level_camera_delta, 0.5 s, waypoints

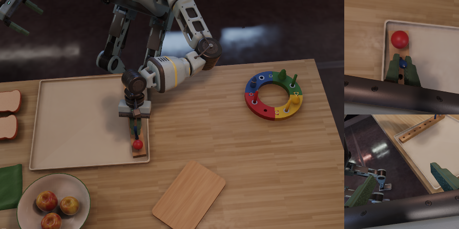R -572 1220 1212, 79 56 -25, -29 -2 -96, 110. L -167 1384 810, -4 91 -42, -100 0 8, 11. Base. Camera 1464, -2 84 54, 100 2 0

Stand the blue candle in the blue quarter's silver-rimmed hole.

R500500500 L552452528500486500496 B500500500
